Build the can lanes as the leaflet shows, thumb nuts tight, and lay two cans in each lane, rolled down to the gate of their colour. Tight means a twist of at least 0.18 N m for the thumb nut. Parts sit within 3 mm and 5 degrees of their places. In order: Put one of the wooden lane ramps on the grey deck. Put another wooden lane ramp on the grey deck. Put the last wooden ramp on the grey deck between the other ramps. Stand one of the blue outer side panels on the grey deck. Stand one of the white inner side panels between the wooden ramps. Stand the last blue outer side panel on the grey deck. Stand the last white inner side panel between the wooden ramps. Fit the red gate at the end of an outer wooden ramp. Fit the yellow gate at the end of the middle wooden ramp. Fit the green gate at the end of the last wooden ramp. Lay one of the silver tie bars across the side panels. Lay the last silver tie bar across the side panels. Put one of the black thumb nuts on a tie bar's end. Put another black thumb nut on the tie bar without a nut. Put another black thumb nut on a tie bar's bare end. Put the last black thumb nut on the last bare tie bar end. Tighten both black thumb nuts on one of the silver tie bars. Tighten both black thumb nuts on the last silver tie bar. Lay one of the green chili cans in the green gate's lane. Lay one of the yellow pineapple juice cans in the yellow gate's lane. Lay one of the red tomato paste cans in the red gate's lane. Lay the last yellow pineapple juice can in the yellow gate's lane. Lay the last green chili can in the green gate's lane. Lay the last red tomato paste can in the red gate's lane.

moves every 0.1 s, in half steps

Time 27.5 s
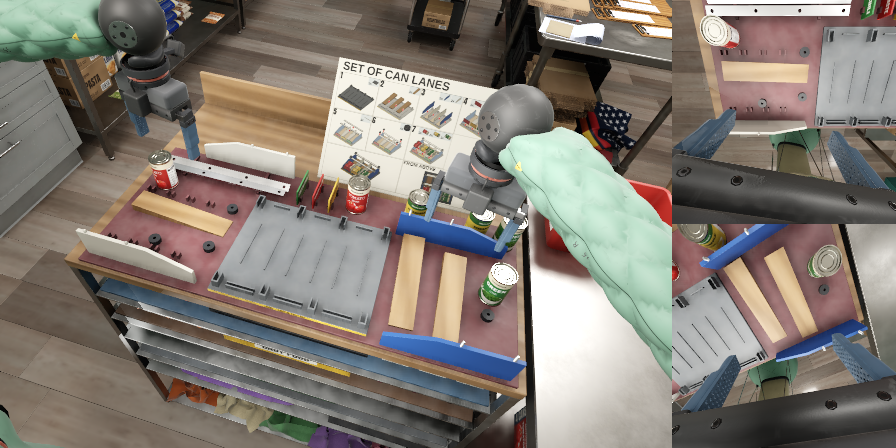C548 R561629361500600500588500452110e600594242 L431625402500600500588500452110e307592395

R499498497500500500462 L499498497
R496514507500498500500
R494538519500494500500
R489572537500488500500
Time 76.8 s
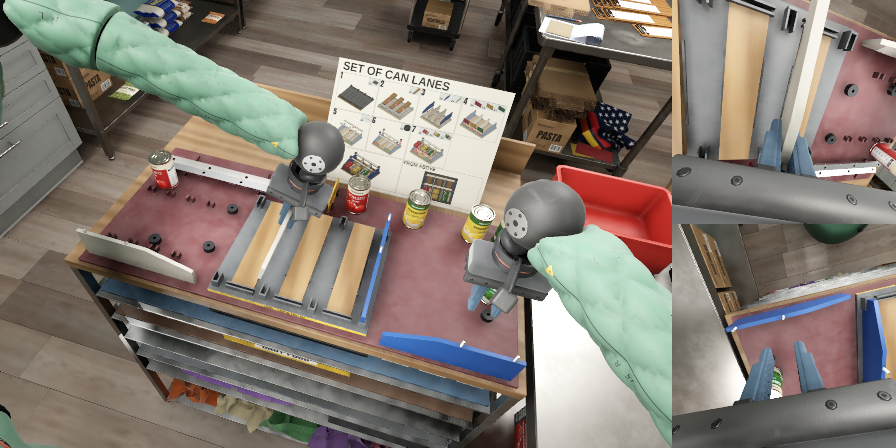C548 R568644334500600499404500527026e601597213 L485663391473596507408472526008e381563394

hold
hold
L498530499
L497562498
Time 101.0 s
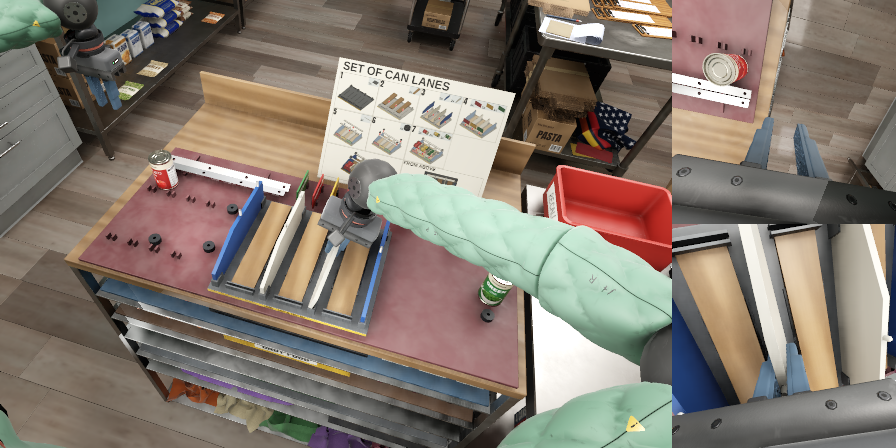C548 R509676384474596506407473526008e582577277 L380644457500600500404500527026e280608382

R504500505
R503500504e494506519
R500500500e495504518
R500500500e497506519
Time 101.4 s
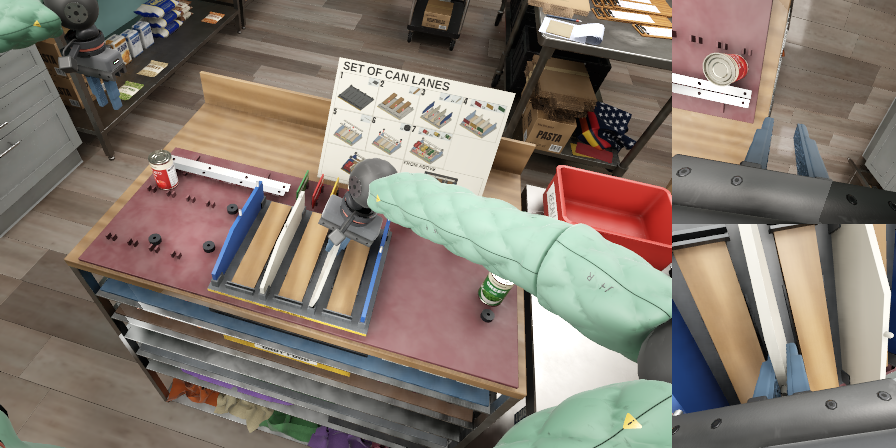C548 R510676385474596507407473526008e581576277 L381644457500600500404500527026e280608382

hold
hold
R501500498
R502500497
R503500495
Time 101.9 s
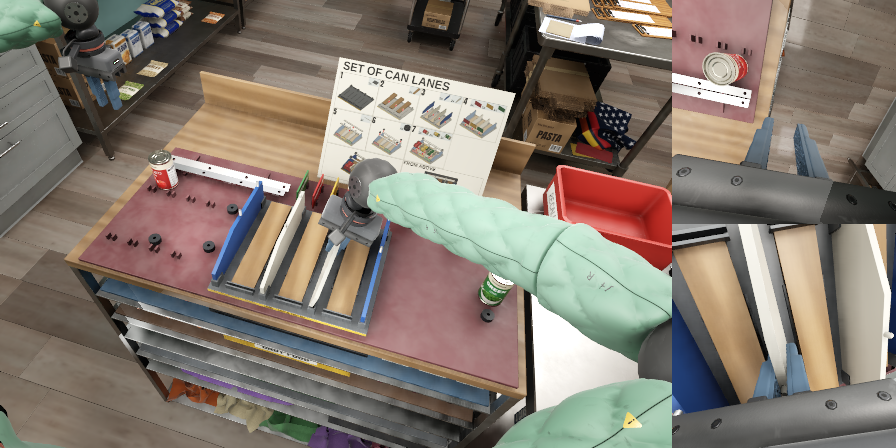C548 R510676385474596507407473526008e581576277 L381644457500600500404500527026e280608382

R506502494
R505504496495500493500e496512523
R502506497492500482500e488508539
R497506498492500477500
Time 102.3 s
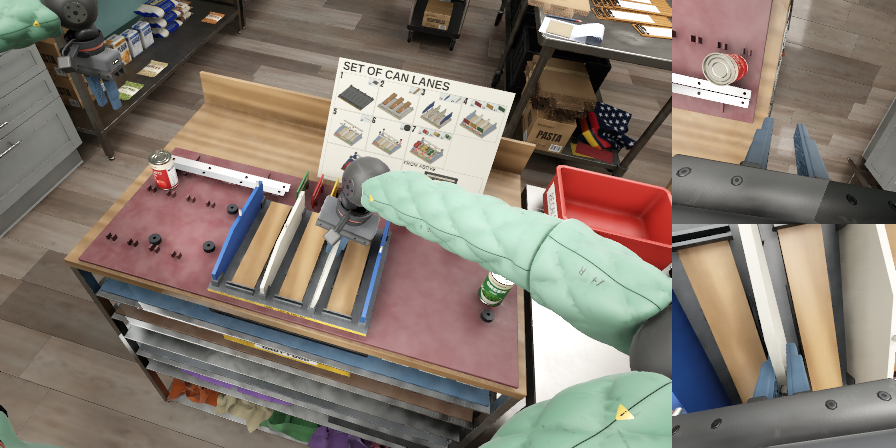C548 R510677385482598505405481527008e581577279 L380644457500600500404500527026e280608382

R497506498492500477500
R497508498491500479500e470494550
R497508498493500480500e483514548
R499508497496500486500e491518536
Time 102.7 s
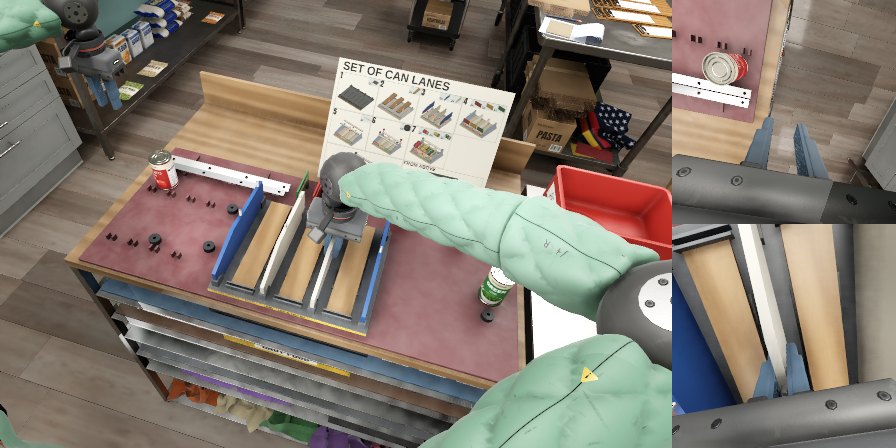C548 R509679385496600500404496527008e575574286 L380644457500600500404500527026e280608382

R499506497499500493500
R497506496
R497506496499500497500
R499504497
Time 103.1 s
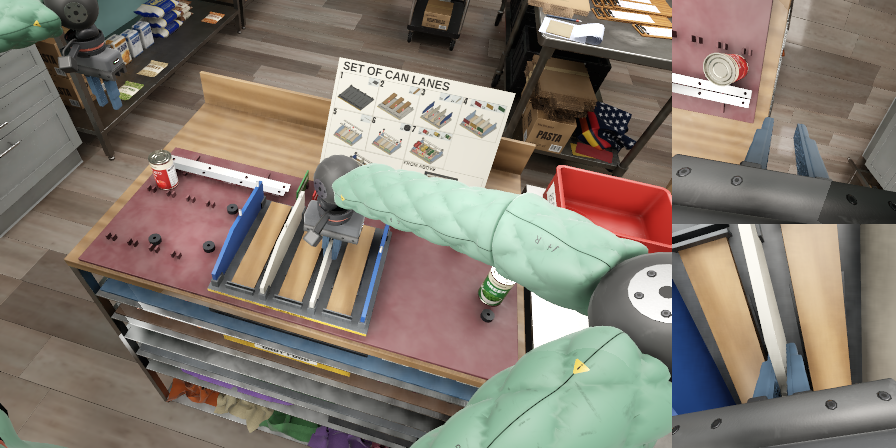C548 R509681385500600499404500527008e574574288 L381644457500600500404500527026e280608382

hold
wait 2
R499500497499500502518
R499498497
hold
